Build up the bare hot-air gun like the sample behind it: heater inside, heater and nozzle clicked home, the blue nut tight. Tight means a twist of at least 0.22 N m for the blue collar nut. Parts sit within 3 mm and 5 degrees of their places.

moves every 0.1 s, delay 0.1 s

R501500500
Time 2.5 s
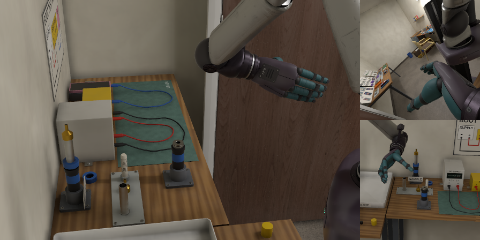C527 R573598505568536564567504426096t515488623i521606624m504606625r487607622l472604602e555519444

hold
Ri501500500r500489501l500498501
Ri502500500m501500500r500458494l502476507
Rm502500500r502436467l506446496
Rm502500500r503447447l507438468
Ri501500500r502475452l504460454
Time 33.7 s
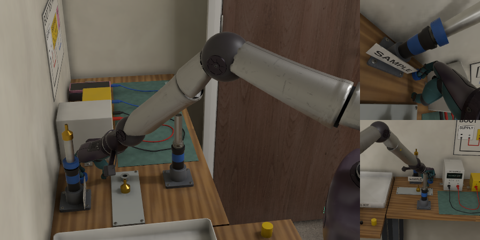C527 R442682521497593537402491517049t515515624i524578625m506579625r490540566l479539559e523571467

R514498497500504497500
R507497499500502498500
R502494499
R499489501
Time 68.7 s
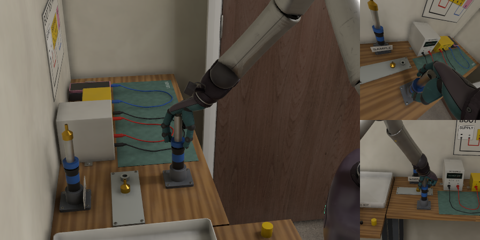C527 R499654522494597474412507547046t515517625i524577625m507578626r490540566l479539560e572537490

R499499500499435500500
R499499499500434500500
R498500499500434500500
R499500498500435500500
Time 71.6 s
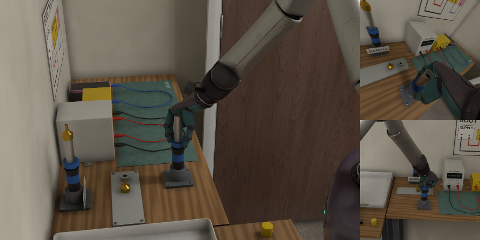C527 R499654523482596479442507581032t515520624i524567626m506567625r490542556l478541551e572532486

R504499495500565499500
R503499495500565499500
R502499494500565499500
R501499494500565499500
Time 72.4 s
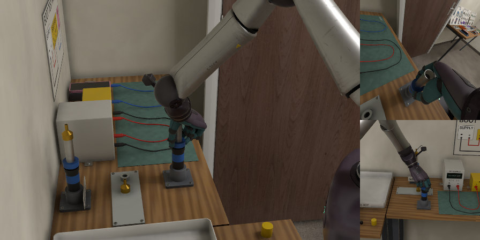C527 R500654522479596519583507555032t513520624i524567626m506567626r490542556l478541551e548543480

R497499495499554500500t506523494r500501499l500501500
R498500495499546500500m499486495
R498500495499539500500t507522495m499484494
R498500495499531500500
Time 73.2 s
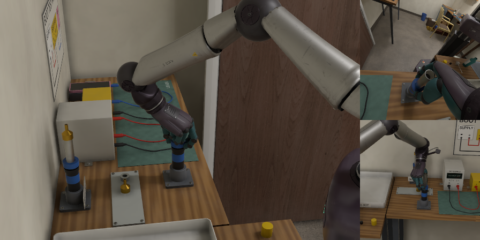C527 R500654522502596527595507469032t512521624i525567625m506568626r490543556l478542551e541558484

hold
hold
R499500499500507501500
R499500499500512501500
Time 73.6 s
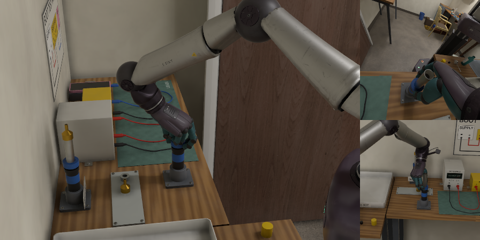C527 R500654521502596527594507467032t513521624i524567625m506567626r490543556l478542551e541559485

R499500499500511500500t511522495
hold
hold
hold
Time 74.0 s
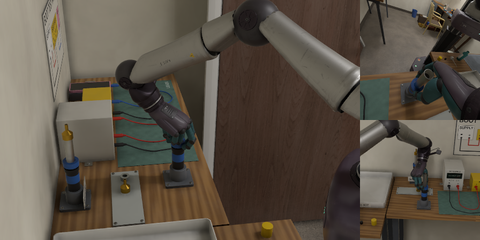C527 R500654521505596526591506458032t512521624i524567625m506567626r490543556l478542551e540561485

R499499500500506501500
R499499500500511501500t512523494
R500500501500511501500
Rt512522494i497486496
hold
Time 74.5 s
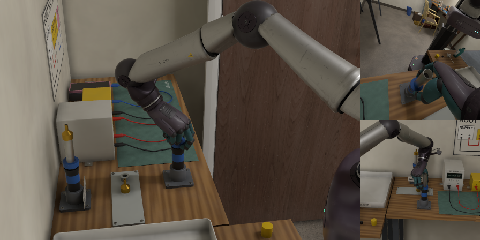C527 R500654521507596525586507450031t513521624i525568625m506566625r490543556l478542551e540562486

hold
R500499502501507500500
R500499502501512500500t513522495i497485496m500489496e503512509
R500500502501511500500
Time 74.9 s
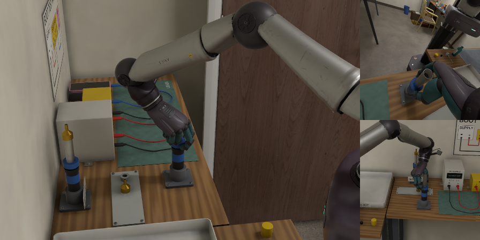C527 R500654521509596525584506446031t513521624i525568626m506565625r490543556l478542551e540564487

hold
R502500503
hold
hold
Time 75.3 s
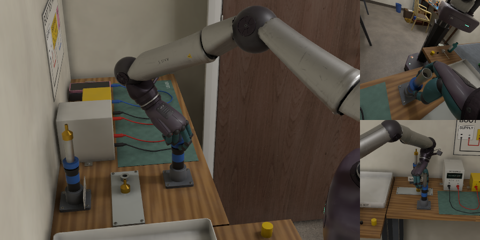C527 R499654520511596524580506440030t513521624i524568626m506564625r490543556l478542551e541565488

Rt507511498i499492498m500496498
Rt500501500i500501500m500500501
Rt500498500i500502500m500502500
Rt501496500i500504500m500504500
Rt503493500i500508500m500511500r500499502l500499501
Rt503494500i500508500m500512500r500498506l501498505
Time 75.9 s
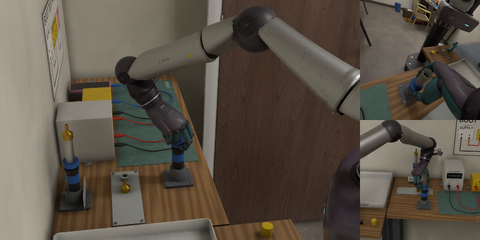C527 R500654521511596525580507440039t513517624i524573626m506570625r490543556l478542551e541565489

R501499501500500501500t502498500i500505500m500510500r500499504l500499503
Rt501502500i500501499m500503500r500497504l501498505
R501499499m500499500r500499505l501499504
Ri500499500l501499504
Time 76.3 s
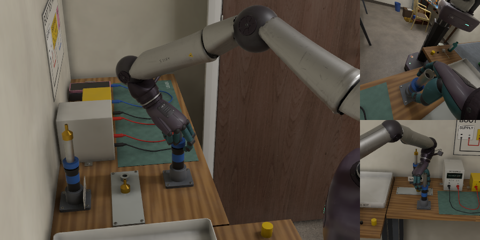C527 R500654522510596525579507440047t515516624i524577625m506578625r490539562l478539557e541565489

hold
Rr500500502l500500501
Rr500500501l500500501
hold
R502496500500490500500
R503491500500471500500
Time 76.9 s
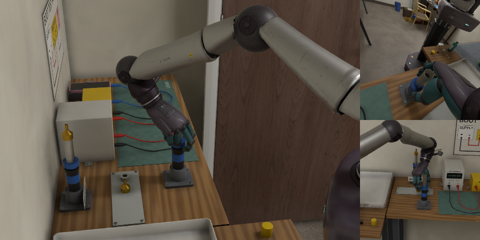C527 R500654521510596525580507440045t515516624i524577626m506577625r490540566l478539560e542564489

R504482499500454500500
R504472499500444500500
R504462500500440500500
R504455501500438500500
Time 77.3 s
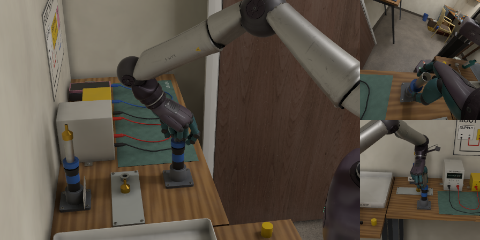C527 R500648522495596526599508492045t515516624i524577626m506577625r490540566l478539560e547548484

R504454501501445499500t500502500i500498500m500499500
R503457500501457498500t500509499i499495499m500496499r500501499l501500499
R500460499502464498500t500503500i500498500m500499500r500501500l501500500
R495461498502464497500t501510499i499494499m500495499r500501499l500500498
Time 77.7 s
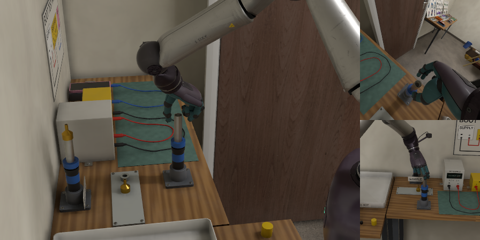C527 R500632522481596519585506553038t515521624i524574625m506575625r490540565l479539559e560531477

R489470496503462497500t500501500i500499500m500499500r500500501l500500501
R482486492503460497500t501510498i500494499m500495499r500500498l500500498
R474505489503459497500t499496501i500502501m500500501r500500501l500500501
R468518487503458497500r500500501
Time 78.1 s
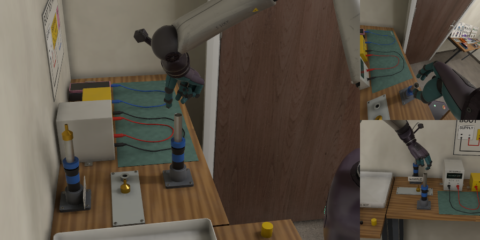C527 R495623520477597512551502586028t516527623i524570625m506571624r490540565l479539559e567524474

R465528485503459498500
R463534485503459498500i500501500
R464539485503459498500t500499500
R466542486503458498500
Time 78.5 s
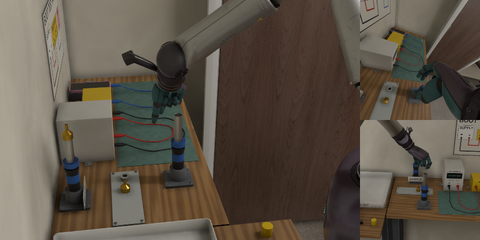C527 R482633515477597503501497600036t515521625i523573626m506572625r490540566l478539560e563529478

R470545487502459498500
R473548489502459498500
R476552491503459498500
R480555492503458498500
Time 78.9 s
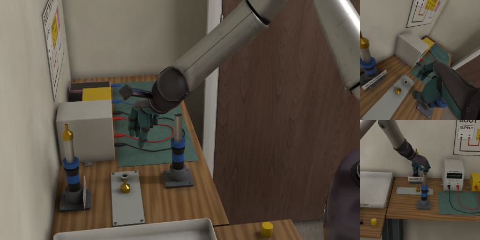C527 R471649510481598495452495587036t515521624i523573626m506572625r490540566l478539560e558540485

R484553493502461498500e489544527
R488546495502467498500e491541523
R491533497502476499500e493532516
R495519499501487500500e496519509
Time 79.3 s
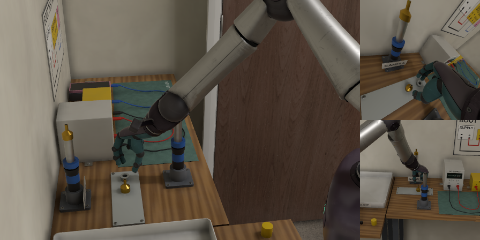C527 R465667507488599491418495557036t515521624i523573626m506572625r490540566l478539560e554553493

R499507499500495500500e498509504
R501502500e500504502
Re500502501
hold
